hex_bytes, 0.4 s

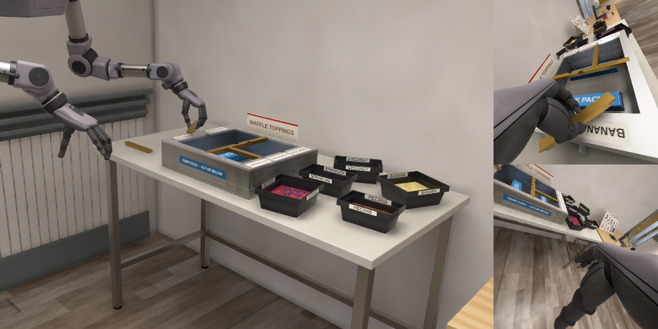R -414 413 1293, 0 100 0, 99 0 16, 96, tips 15 -12 123, 26 105 124, 5 106 125, -16 106 122, -40 102 103. L -188 481 1911, -2 100 -9, -98 0 18, 14, tips 15 -33 124, 22 -62 125, 5 -62 125, -12 -61 121, -30 -58 109. Base. Camera 1427, 1 31 95, 100 -4 0

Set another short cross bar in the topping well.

80080080080080080000080080080080080080080080080080080080080080080086460E7C385E7F4462FFF800800800800800800800800800800800800800800800800800800
